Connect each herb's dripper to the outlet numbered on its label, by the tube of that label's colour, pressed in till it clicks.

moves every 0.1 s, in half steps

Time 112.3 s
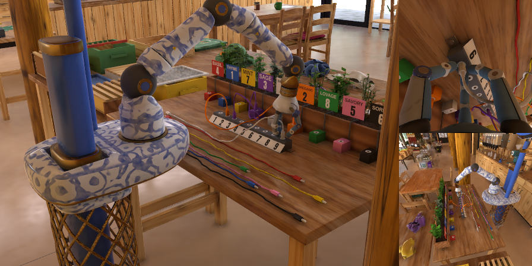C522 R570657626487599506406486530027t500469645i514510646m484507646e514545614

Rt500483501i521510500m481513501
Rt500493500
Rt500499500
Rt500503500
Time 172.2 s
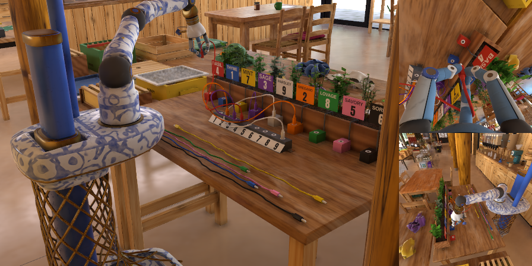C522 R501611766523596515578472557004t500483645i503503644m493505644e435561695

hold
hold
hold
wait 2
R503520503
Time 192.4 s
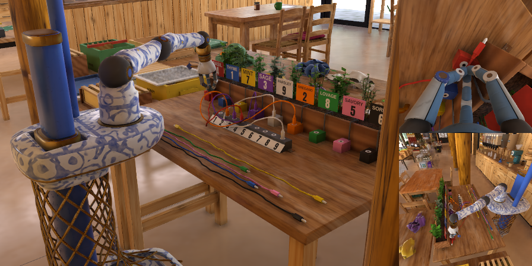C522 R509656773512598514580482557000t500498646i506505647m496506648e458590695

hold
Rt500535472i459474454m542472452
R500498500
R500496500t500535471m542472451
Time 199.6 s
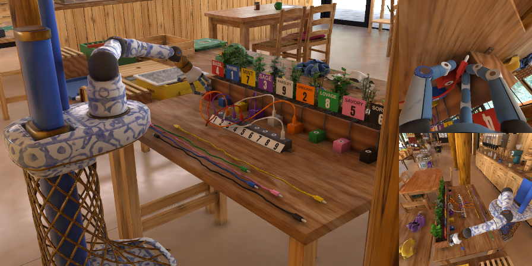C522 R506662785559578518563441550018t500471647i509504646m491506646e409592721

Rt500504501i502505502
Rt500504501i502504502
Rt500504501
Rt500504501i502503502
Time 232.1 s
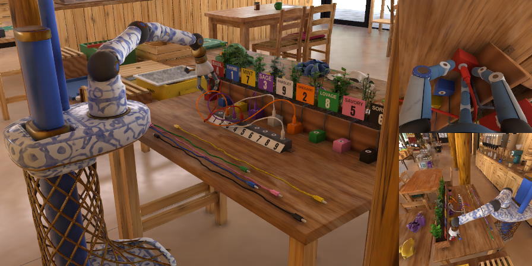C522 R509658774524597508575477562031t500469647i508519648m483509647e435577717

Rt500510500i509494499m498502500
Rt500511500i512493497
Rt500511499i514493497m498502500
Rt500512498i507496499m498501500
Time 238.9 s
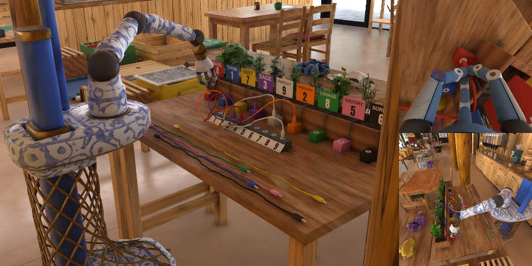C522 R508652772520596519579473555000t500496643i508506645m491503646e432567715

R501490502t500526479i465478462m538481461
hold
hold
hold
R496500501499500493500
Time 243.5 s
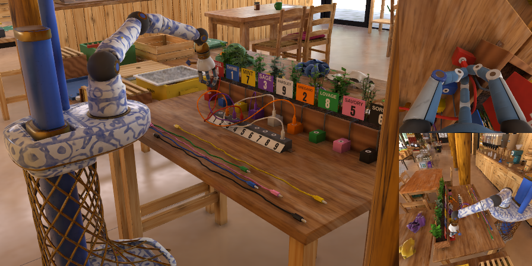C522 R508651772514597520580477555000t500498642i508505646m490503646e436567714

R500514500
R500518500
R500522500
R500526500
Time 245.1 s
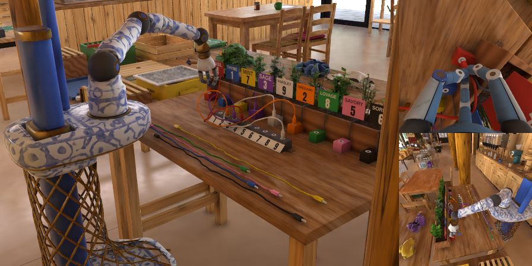C522 R509651773514597520580477555000t500500641i508505646m490503646e436567714

hold
R497500497t500522482
R499506498t500511491i474485476m529487474
R500506500t500491501i495497494m507500493
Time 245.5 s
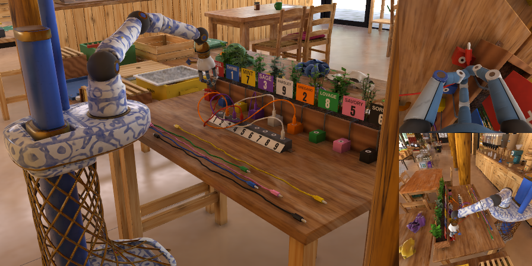C522 R509651772514597520580477555000t500502640i507504644m491500645e436567714

Rt500476506i512507502m490510501
Rt500476507i513508502m488511502
hold
Rm494506501
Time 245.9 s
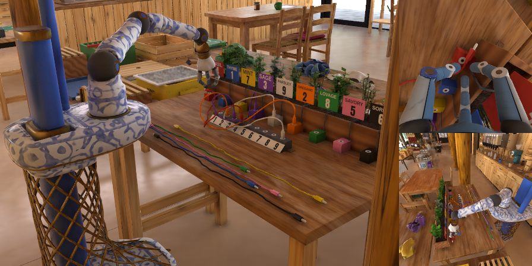C522 R509651773514597520580477555022t500480646i517509646m483508646e436567714

hold
Rt500499500
hold
Rt500492500i491495500m509495500
Rt500492500i490494500m510494500
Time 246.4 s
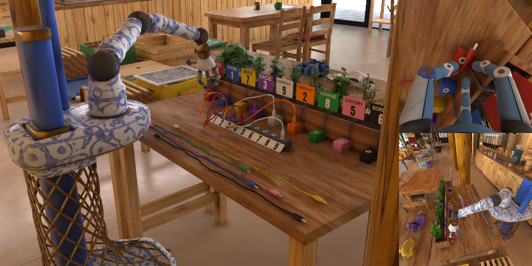C522 R509651773514597520580477555031t500475647i520511647m480512646e436567714

Rt500493500
Rm505497500
hold
hold
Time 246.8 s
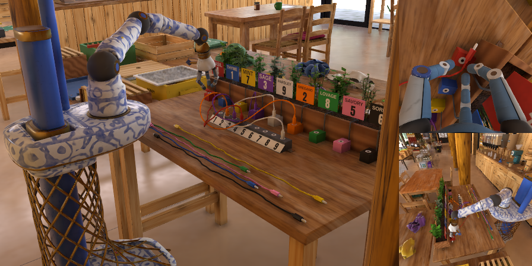C522 R509651773514597520580477555021t500468647i510506647m490506647e436567714

Ri499500500
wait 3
R491500508500500487500
R483500517499502474500
R477498525499504469500
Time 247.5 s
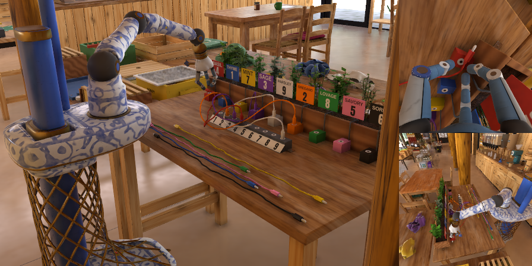C522 R507651774522595520578470555021t500468647i510506647m490506647e431567715

R480500525498504467500
R484508524498504470500
R488514523498502473500
R502522517500502482500e472544514
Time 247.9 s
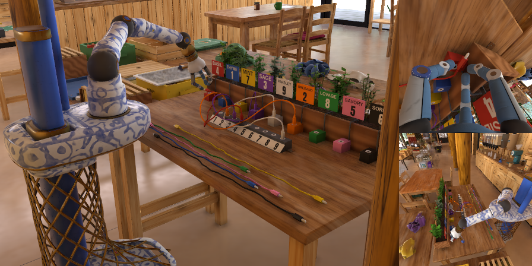C522 R504652780542589518572455553021t500468647i510506647m490506647e418572719

R509526511
R511524506500500497500
R510516502
R506510500
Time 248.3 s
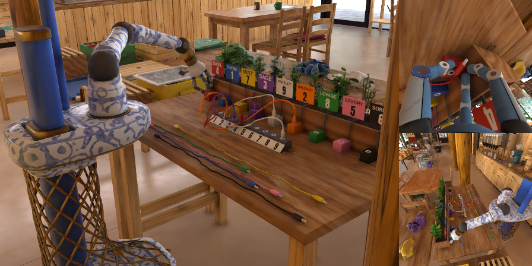C522 R506657781546587518570452553021t500468647i510506647m490506647e418578720

R504506502
hold
hold
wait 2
Rt500505501i498499500m502499500
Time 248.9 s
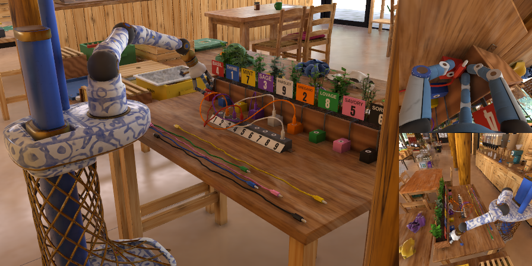C522 R507658782546587518570452553021t500468647i510506647m490506647e419579720

Rt500503502
Rt500503502i499499500
Rt500504501
Rt500504501
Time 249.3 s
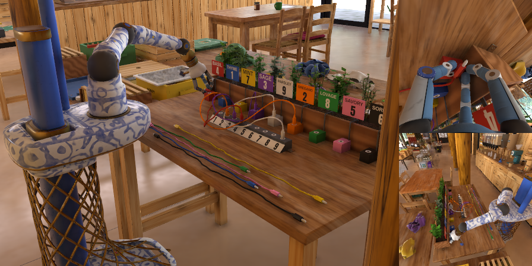C522 R507658782546587518570452553015t500473649i509505647m491505647e419579720

Rt500504501
Rt500504501
Rt500505501
Rt500505500
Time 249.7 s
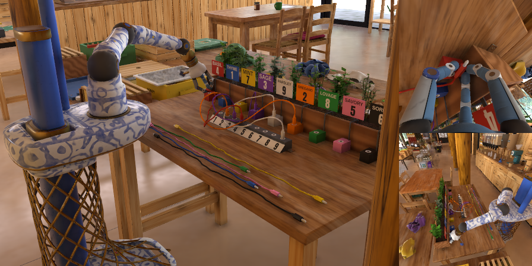C522 R507658782546587518570452553013t500477650i509505647m491505647e419579720

R500500500t500505500
Rt500507499
Rt500508498i499499500m500499500
R499498498t500511497i499498500m500498500
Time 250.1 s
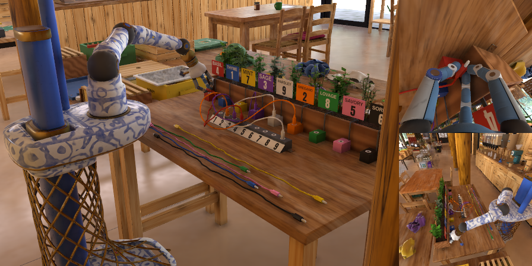C522 R507658782546587518570452553011t500480651i509507647m492506647e419579720

R489484494498500501500t500513495i499496500m500497500
R477470486497500505500t500513495i499494499m500496500
R466466473495498512500t500513495i499493498m500494499
R463472463492498518500
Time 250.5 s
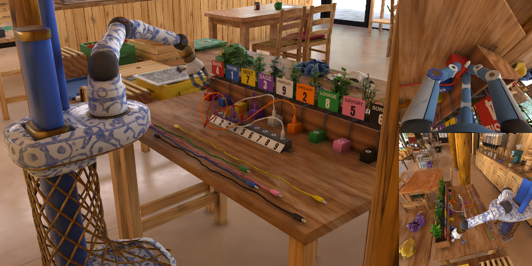C522 R502653777541590516572458555010t500482650i508507647m491507648e416572719

R464486452487496522500
R467500447486496523500
R469508442484496524500e506478492
R469510442484496524500
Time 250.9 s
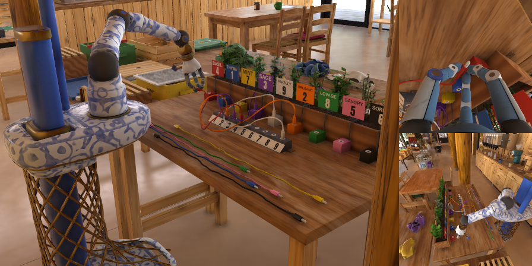C522 R494653766525597508576476560010t500482650i508507647m491507647e416564717

R469510442484498524500
R469510442483498526500
R469512442483496526500
R468516445484496524500
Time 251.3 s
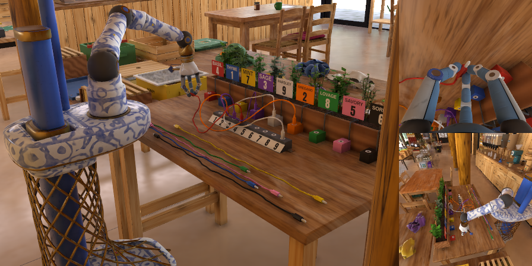C522 R487655754508600497577496564010t500482650i508507647m491507647e419561715

R469528452486498520500
R470540462486498517500
R476542476491498513500e505524509
R484538485494498508500
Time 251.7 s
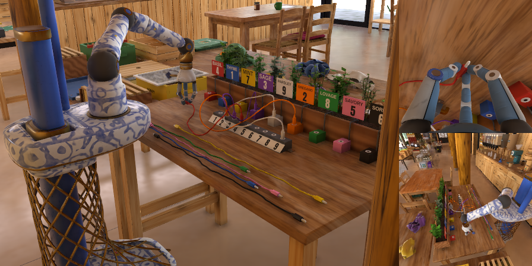C522 R481663747496599489576510565010t500482650i508507647m491507647e421563716

R491528492
R497518497
R499510498
R500506500
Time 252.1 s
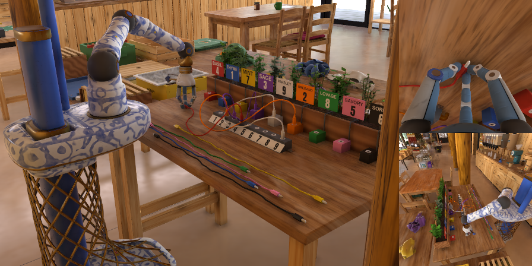C522 R480667746496599488575511565010t500482650i508507647m491507647e421565716

R500504500
hold
hold
Rt500496499i503502500m497501500
hold
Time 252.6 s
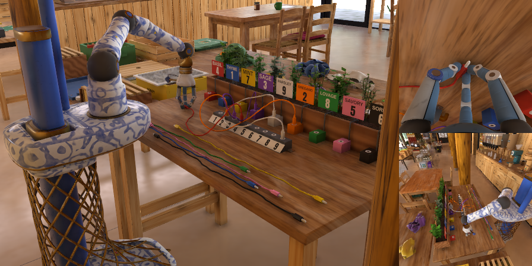C522 R480667746496599489575511565011t500481650i508507647m491507647e421565717

Rt500496499
Rt500496499i503501500m497502500
Rt500496499i503501500m497502500
Rt500495500i503501500m497502500
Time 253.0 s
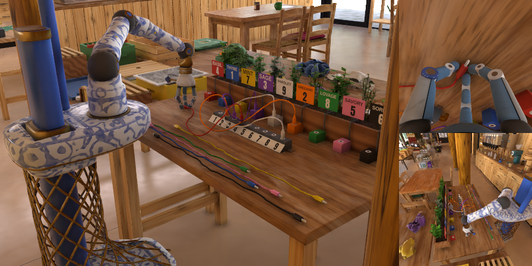C522 R480667746496599489575511565019t500476649i511509647m488509647e421565717

Rt500493500i504502500m497502500
Rt500492501i503502501
Rt500492501
Rt500494500i502502501
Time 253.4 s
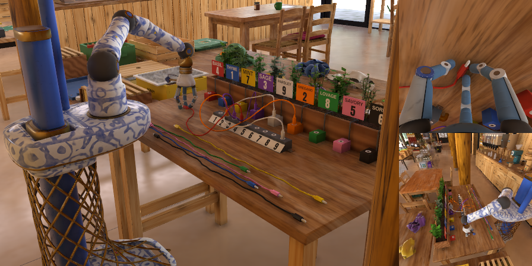C522 R480667746496599489575511565029t500467649i514510647m485510647e421565717

Rt500496500i503502502
Ri503503502
R500496500501502502500
R500480500501506502500i503503502
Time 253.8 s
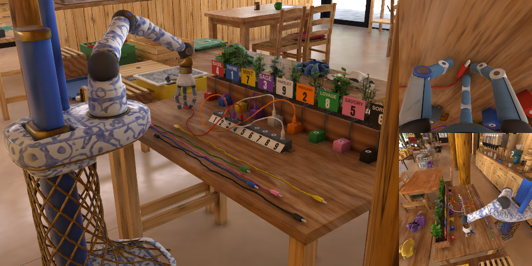C522 R480667746495599489576511565033t500464649i515511648m485510647e421565716

R502462499500514500500i502502501
R500460497500522500500t500502499i500499499
R499468496502528499500t500504498i500498499m499499500
R500480497502532499500t500505498i501498499
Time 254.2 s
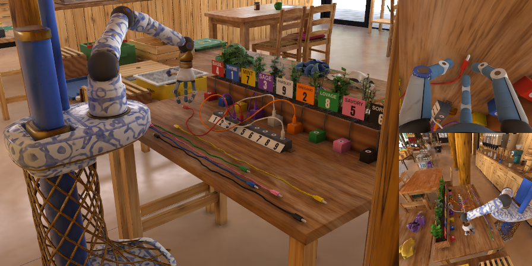C522 R480660746494599490584510553032t500466648i516512648m485510647e420561715

R497488497502536499500i500498499
R498494494503538500500t500502499m499500499e493500501
R498496494503538500500i500499499
R498498494502538499500
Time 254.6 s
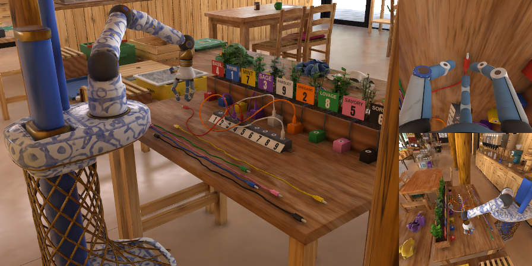C522 R479658745492600494595509529029t500469647i516510647m484510647e419560715

R500498494502538499500
R499498496502536499500
R498498494502538499500
R498498494502538499500
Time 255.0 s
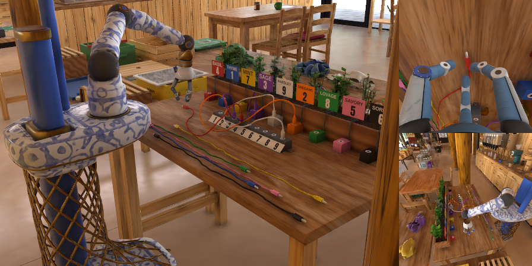C522 R479658744492600497600508501030t500469647i516509647m483510646e417559714

R498496494500538497500e486502502
R499496496500536497500
R499498496502536499500
R498498494502538499500
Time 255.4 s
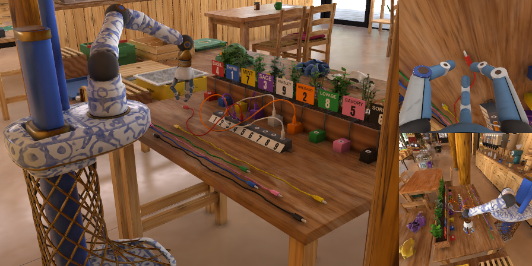C522 R479657743493600500596506474030t500469647i516509647m483510646e415559714

R498498494500538497500
R498498494500538497500e483504502
R499498496500538497500
R499498496500536497500
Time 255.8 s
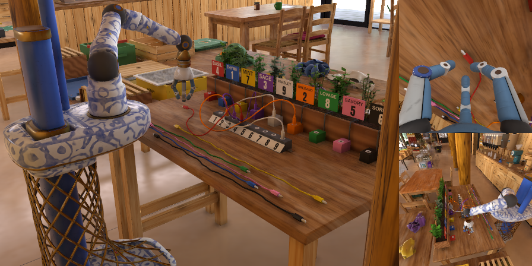C522 R478657742495600502587505451030t500469647i516509647m483510646e412559715

R498498494499536498500
R498498494499534498500
R499498496500530497500
R499498496502524499500
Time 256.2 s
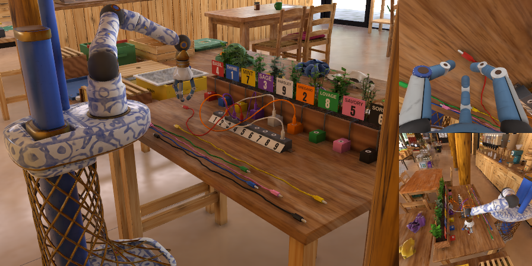C522 R478657741497600502570503429030t500469647i516509647m483510646e410559714

R499498498500516500500e491506502
R500500500500508500500
R500500500
hold
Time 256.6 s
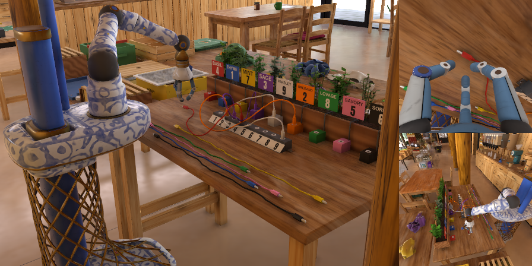C522 R478657741498600503564504424030t500469647i516509647m483510646e409560715

hold
R504514505
R509530508
R512536511500498500500
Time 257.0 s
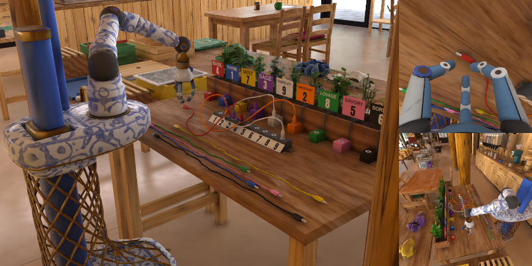C522 R478658741498600503565504424030t500469647i516509647m483510646e410562716

R511536509
R507528505
R503522500
R500514500
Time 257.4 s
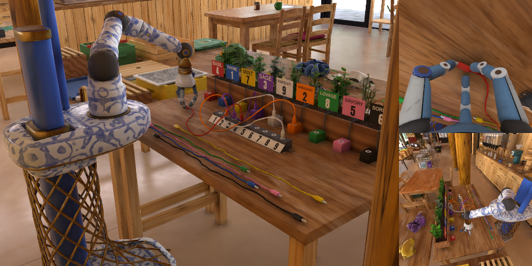C522 R480665743498600503565503424030t500469647i516509647m483510646e413566717

R500512500
R500510500t500501500
R500510500t500502500
Rt500502500
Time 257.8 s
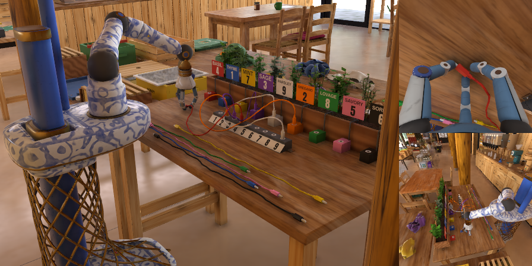C522 R480667743498600503565504424030t500470646i516509647m483510646e413567717

Rt500502500
hold
hold
Rt500500501
Ri497498500m503498500
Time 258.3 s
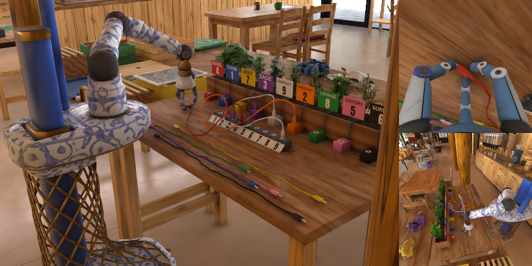C522 R480668743497600504565504424029t500471646i516509647m483510646e413567717

Rt500499501
Rt500498501
Ri497498500m503498500
hold
Rt500498500i498499500
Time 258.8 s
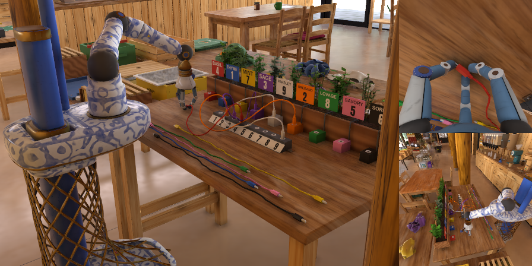C522 R480668743497600504565505424024t500470647i513507647m487507647e413567717

Rt500499500m502499500
Rm503499500
Ri498500499m504498499
Rt500501500i497500499m504498499
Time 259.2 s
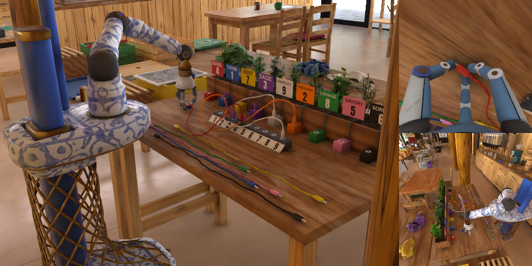C522 R480668743497600503565504424023t500469646i512507647m488507647e413567717

Rt500502501m504499499
Rt500503501i496500499
Rm504499498
R502506499504500505500i496499498m503499498
R503504495515500514500e533490495
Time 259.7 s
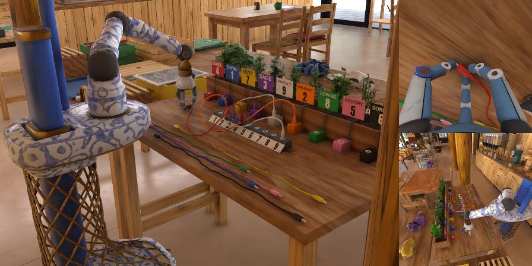C522 R480668743496600505565506424021t500471647i512508647m489507647e414566717

R505502493524500522500
R505500493527500525500t500498499i500499500m499500500
R505498496528500526500t500497498i501499501
R505498496528500526500t500496499i502499502m498501502
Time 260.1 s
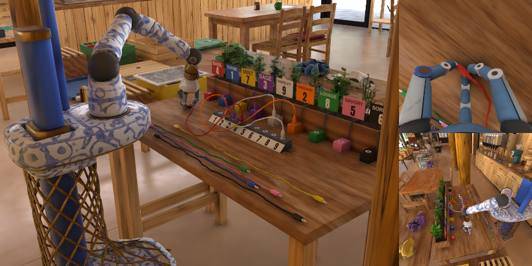C522 R480667743480595523562530428022t500470646i511506646m488506646e427562714

R506498495529500525500t500499500
R505498493529500525500i502501501e566506485
R503500495529500525500t500502500i501502500
R505500496527500525500i499501499m501500499
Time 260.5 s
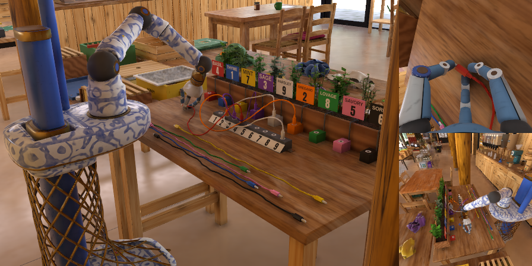C522 R481667742464583542555555437024t500469646i513507648m487507648e441562711

R505498496528500526500t500501500
R503498495528500526500
R503500495529500525500
R505500496529500525500i498499499
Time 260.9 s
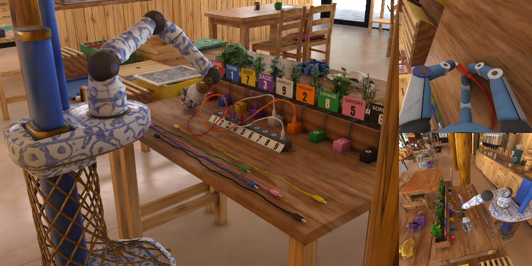C522 R481666742450565557543576451023t500470646i513507647m488507647e455567706

R505500496523500520500i499500499e544534483
hold
R499500498
Ri499500500
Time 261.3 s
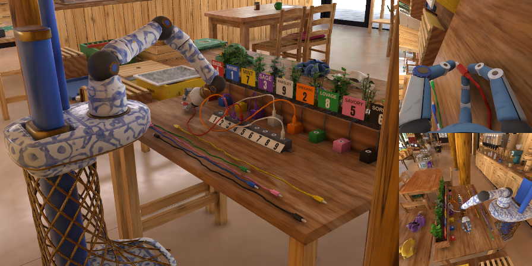C522 R481666742445555563536584459023t500470646i512507646m488507647e460571704

Ri499500501
Ri498499501
hold
Rm501499499
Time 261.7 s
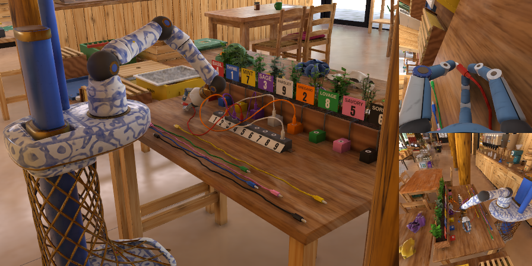C522 R481666741445555563536584459022t500470646i511507648m488507647e460571704

Ri500500499
Rt500504500i498499499m501500500
hold
Rt500504500i499499499
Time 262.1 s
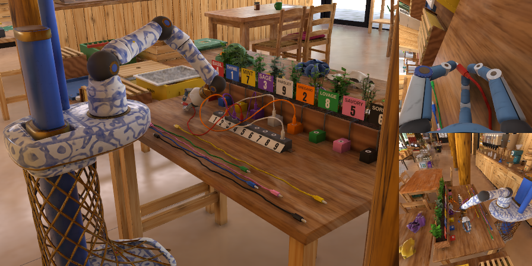C522 R481666741445555563536584459020t500473646i511506647m488507647e460571704

Rt500504501
Rt500504500
Rt500505500
Rt500506500i500501500
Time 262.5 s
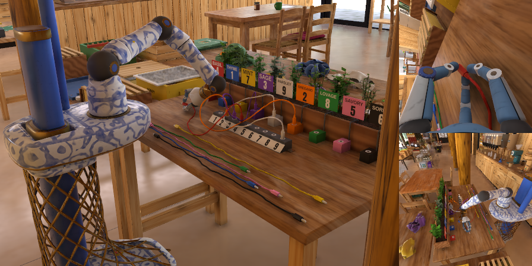C522 R481666741445555563536584459017t500477647i511506646m488507647e460571704

hold
Rt500505500
Rt500506500
Rt500502499i498499499m502498499
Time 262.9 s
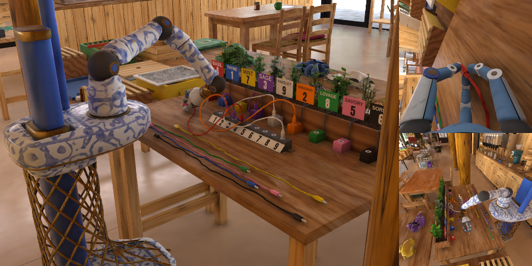C522 R481666741445555563536584459013t500483647i511507647m488508647e460571704

Rt500513493i482489489m519488488
Rt500523485i470482475m531481474
Rt500528481i465480467m536480466
R500496500t500525484i468483472m533482471
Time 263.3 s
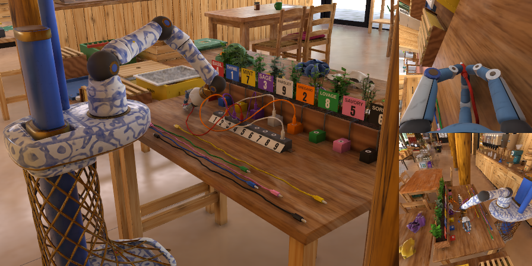C522 R481666741445555563536584459007t500486645i508504645m490505645e460571704

R500492500499500498500t500521487i472485477m529485476
R500484500495500494500
R500472500488500489500i472485477
R498462501481500484500
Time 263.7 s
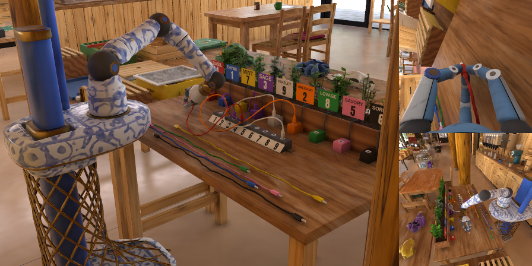C522 R482663741447560561539580455007t500486645i508504645m490505645e457567705

R498456501479500481500
R498454501479500481500t500523486i470484475m531484474
R498456501480500483500
R498468501485500489500t500521487i472486477m530485476e456470504
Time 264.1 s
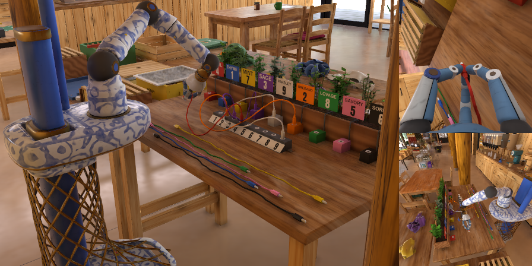C522 R481654741456574551549567444007t500486645i508504645m490505645e446555706

R498484501493500495500
R500496500499500498500
hold
R500500500
